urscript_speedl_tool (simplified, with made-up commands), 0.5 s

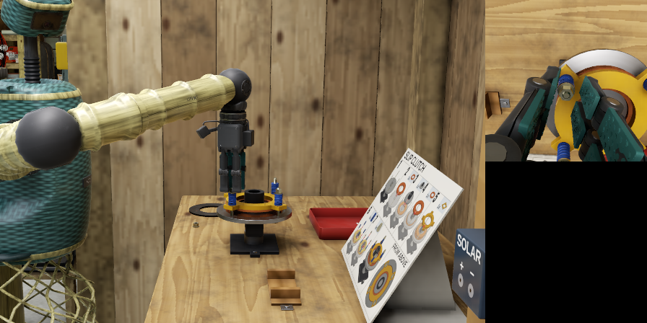R -21 336 1467, 0 100 0, 24 0 97, 25. Base. Camera 512, 0 19 98, 100 -1 0

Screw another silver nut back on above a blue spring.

speedl(in_tool([-0.001, 0.001, -0.001, 0.00, 0.00, -0.22]), a=5)
rq_move(199)
set_base([0.000, 0.000, 0.000])
